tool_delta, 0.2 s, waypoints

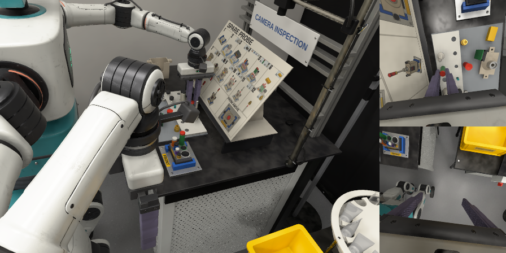R -53 429 283, 0 100 0, 36 0 -93, 128. L 65 587 880, 0 100 0, -94 0 -35, 17. Base. Camera 653, 6 63 78, 100 -9 0

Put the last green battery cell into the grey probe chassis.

R500500500 L501501491500500500491 B500500500
